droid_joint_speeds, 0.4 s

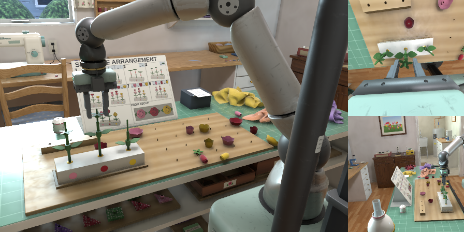R joints -49 27 -4 82 2 71 46, 424 406 205, 0 0 -100, -1 -100 0, 36. Torso joints 442. Camera -359 564 526, 82 -43 -39, -45 -89 3

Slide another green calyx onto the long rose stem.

[0.00, 0.02, 0.00, 0.05, 0.00, -0.07, 0.00, 0.58, 0.000]
